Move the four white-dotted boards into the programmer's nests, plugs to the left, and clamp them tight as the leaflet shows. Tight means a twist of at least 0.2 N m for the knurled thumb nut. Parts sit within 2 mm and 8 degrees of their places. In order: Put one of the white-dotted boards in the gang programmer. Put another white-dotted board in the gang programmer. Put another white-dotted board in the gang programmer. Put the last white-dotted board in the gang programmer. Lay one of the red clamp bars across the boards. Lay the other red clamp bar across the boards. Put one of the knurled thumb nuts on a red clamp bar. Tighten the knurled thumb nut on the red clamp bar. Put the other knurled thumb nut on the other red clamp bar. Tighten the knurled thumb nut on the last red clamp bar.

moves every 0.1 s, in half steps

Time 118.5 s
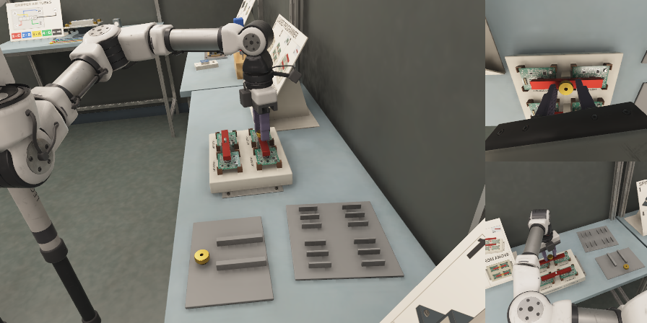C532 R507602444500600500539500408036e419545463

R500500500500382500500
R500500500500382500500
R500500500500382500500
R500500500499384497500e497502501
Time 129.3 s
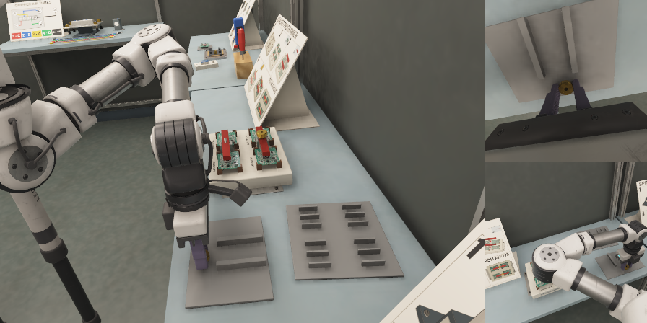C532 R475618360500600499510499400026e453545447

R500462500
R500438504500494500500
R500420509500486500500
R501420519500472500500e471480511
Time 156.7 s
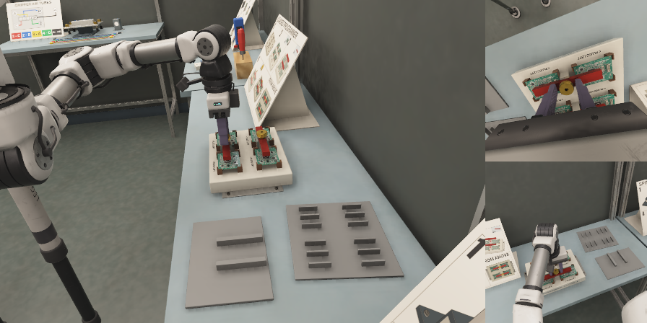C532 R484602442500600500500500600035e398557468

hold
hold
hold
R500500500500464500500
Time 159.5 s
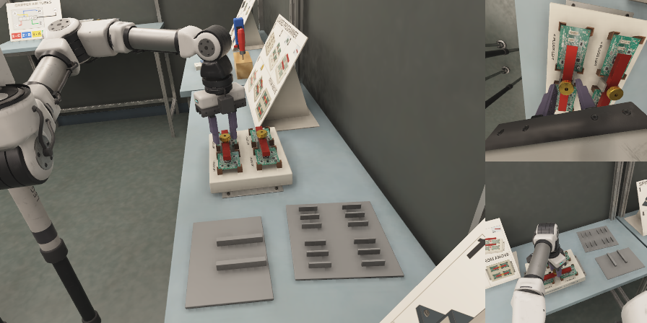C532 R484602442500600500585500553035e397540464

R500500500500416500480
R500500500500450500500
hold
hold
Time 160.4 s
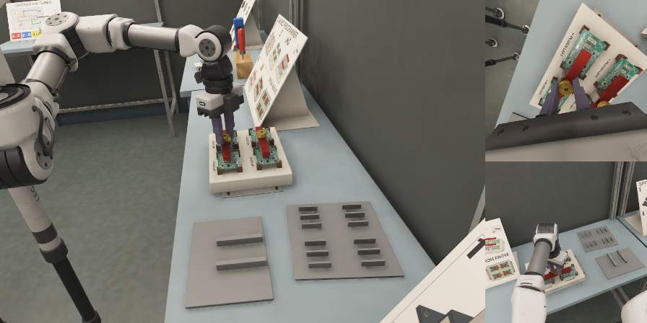C532 R484602442499600500567500574026e397537463

R500500500500566500500e499528511
R500500500500584500500
R500500500500594500500
R500500500500600500500
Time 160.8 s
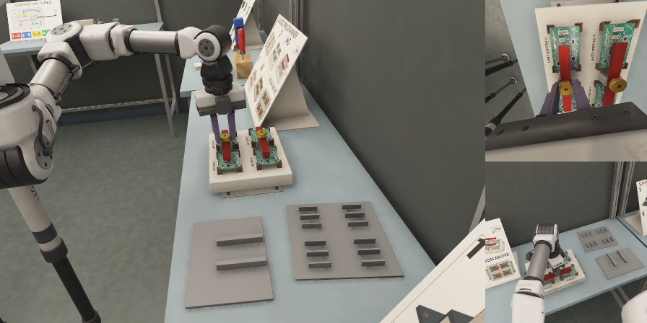C532 R484602442500600500599500517026e397543465

R500500500500600500500
R500500500502600501500
R500500500502600501500e505532507
R500500500500600500500
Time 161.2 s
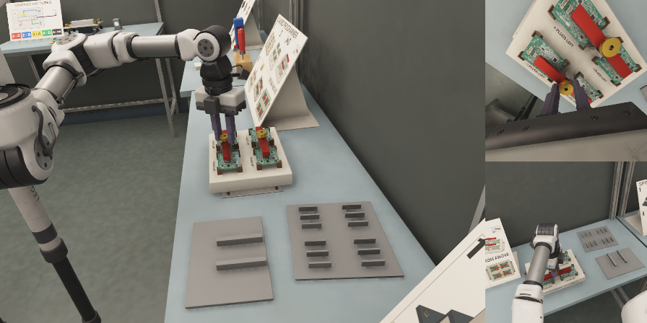C532 R484602442500600500583500444026e397549466

R500500500500600500500
R500500500500600500500
R500500500500600500500
R500500500502600501500
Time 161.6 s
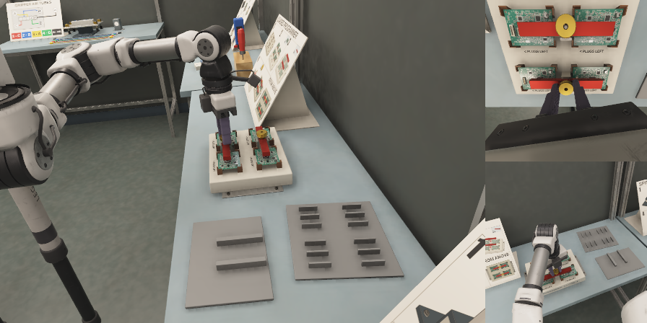C532 R484602442500600500522500402026e398555467

R500500500502600501500
R500500500500602500500
R501500498500600500500e500498500
R501500498500588500500e497484498
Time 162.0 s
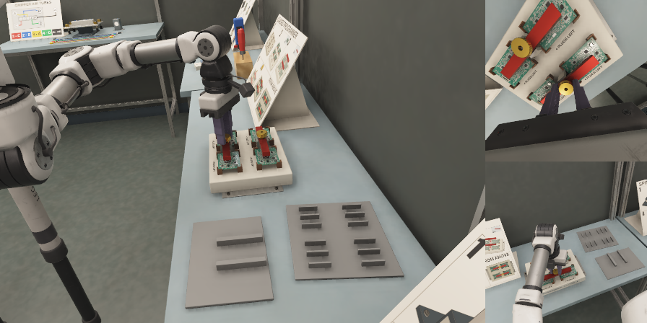C532 R484602442500600499450500414026e398557468

R501500498500576500500
R498500499500566500500
R498500499500560500500
R499500497500560500500
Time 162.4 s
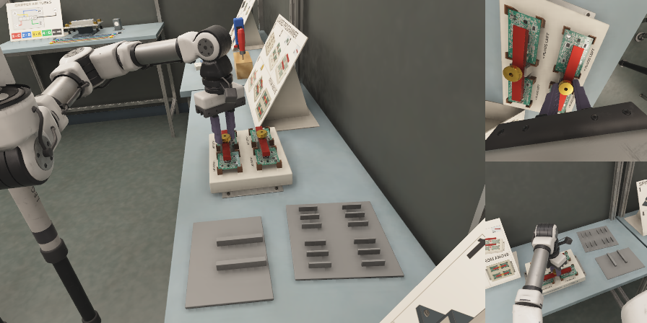C532 R484602442500600499415500447026e398558468

R501498498502558501500e502500501
R499498497502542501500e499480497
R498500499500526500500e495478497
R498500499500520500500
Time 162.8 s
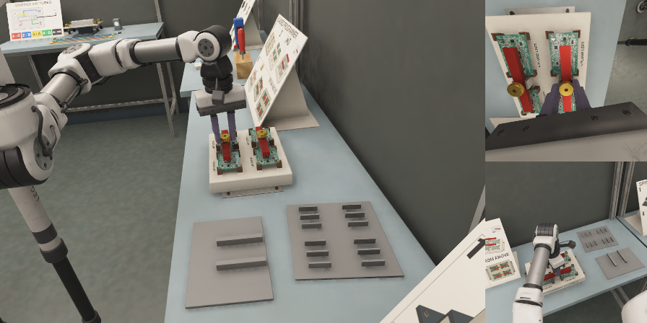C532 R484602441500600500404500474026e398555468

R499500502500520500500
R500500500500520500500
R500500500500498500500
hold
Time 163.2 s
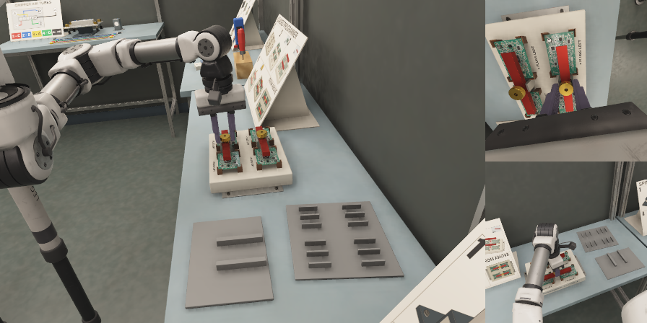C532 R484602441500600500402500479025e398556468

hold
hold
hold
R500500500500508500500
R500500500500516500500
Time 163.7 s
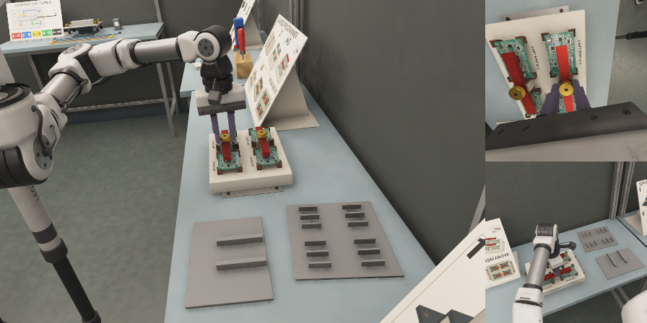C532 R484602442500600500402500482025e398556468

hold
hold
hold
R500500500500502500512
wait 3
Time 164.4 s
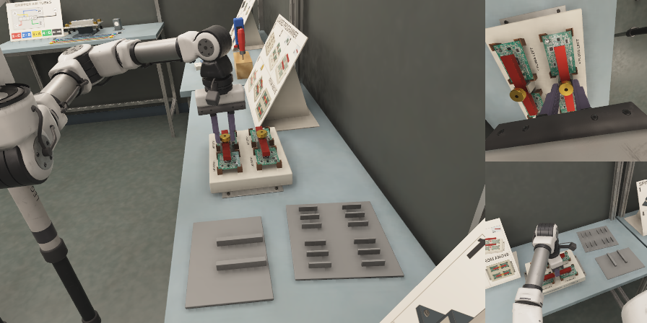C532 R484602442500600500401500485025e398556468

R500500500500502500500
hold
R500492500
R500478500
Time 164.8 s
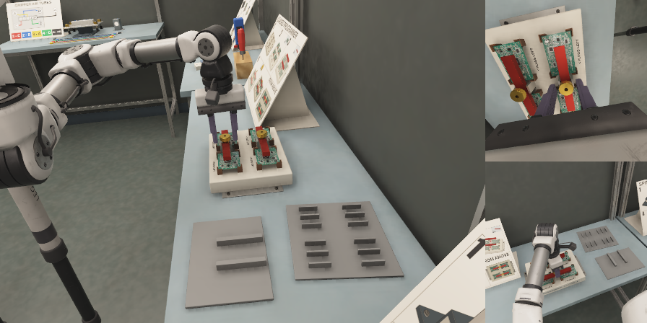C532 R484602442500600500401500486037e398556468

R498466499
R498458499
R494454499e494468494
R485454498e481450489
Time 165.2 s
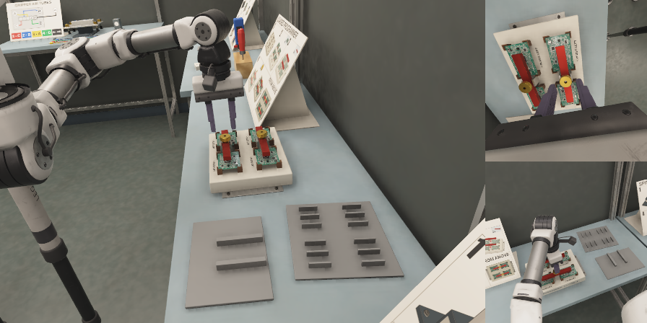C532 R483593441500600500401500486037e398551467

R475452500e471448486
R467450498e466462488
R464452496
R461458496
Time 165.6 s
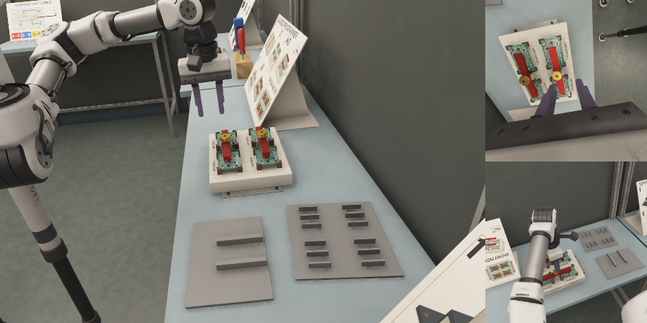C532 R477583441500600500401500486037e391542464

R467468498
R479480497
R489490499
hold
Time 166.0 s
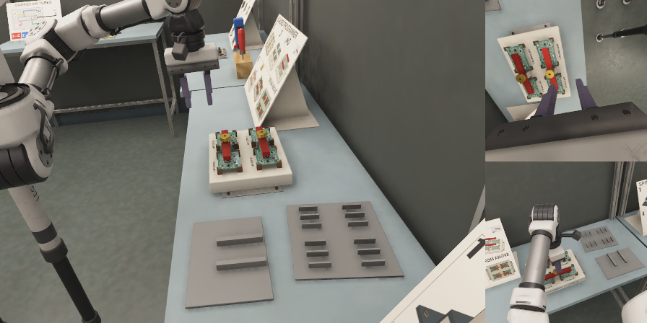C532 R471577440500600500401500486037e387540463

hold
hold
hold
hold
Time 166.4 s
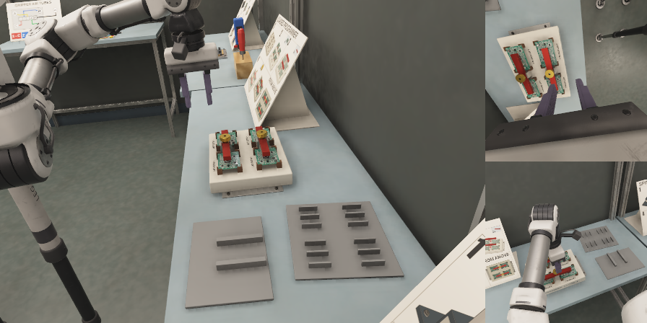C532 R471577440500600500401500486037e387540463

hold
hold
hold
hold
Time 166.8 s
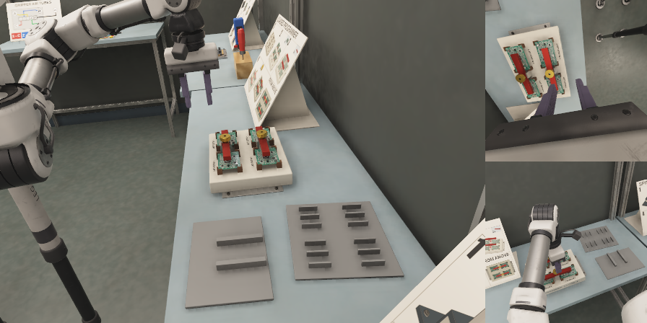C532 R471577440500600500401500486037e387540463

done
